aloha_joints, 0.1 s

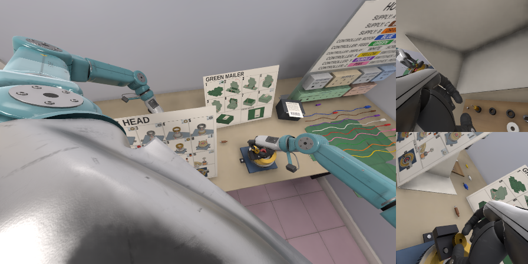R joints 67 21 -95 74 96 -40 -45, 450 -14 102, 0 0 -100, 6 100 0, 10, tips 17 30 106, 18 65 107, 6 43 70. L joints 53 82 -91 81 135 -60 -120, 281 460 106, 0 0 -100, 4 100 0, 11, tips 17 -28 107, 18 -66 107, 6 -44 74. Torso joints 432. Base. Head 39 58. Camera 85 43 674, 41 33 -85, 63 -78 0
[0.918, 1.423, -1.594, 1.417, 2.354, -1.041, -2.092, 0.12, 0.017, -0.028, 0.107, 0.018, -0.066, 0.107, 0.006, -0.044, 0.074, 1.161, 0.367, -1.655, 1.292, 1.671, -0.699, -0.782, 0.10, 0.017, 0.030, 0.106, 0.018, 0.065, 0.107, 0.006, 0.043, 0.070, 0.432, 0.000, 0.000, 0.000, 0.681, 1.017]

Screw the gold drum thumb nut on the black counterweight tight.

[0.919, 1.424, -1.593, 1.420, 2.353, -1.041, -2.089, 0.12, 0.017, -0.028, 0.107, 0.018, -0.066, 0.108, 0.006, -0.044, 0.074, 1.144, 0.426, -1.673, 1.448, 1.271, -0.599, -0.179, 0.06, 0.018, 0.032, 0.105, 0.017, 0.064, 0.106, 0.006, 0.043, 0.069, 0.432, 0.000, 0.000, 0.000, 0.680, 1.017]
